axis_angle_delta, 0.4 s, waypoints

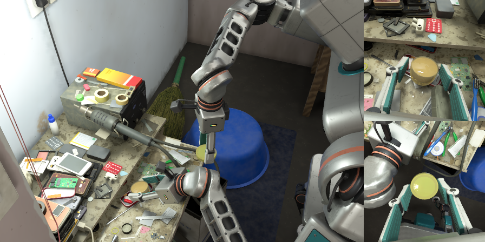R 560 119 214, 0 0 -100, 50 -87 0, 59. L 741 204 42, 80 -8 -60, -16 -98 -8, 69. Camera 393 802 1036, 24 -66 -71, -94 -34 1

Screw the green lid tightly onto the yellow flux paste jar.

right position: 0.0 0.0 0.0; gripper: 5.0
left position: 0.0 0.0 -0.1; rotation: 0.94 0.33 -0.07 0.5; gripper: 4.5
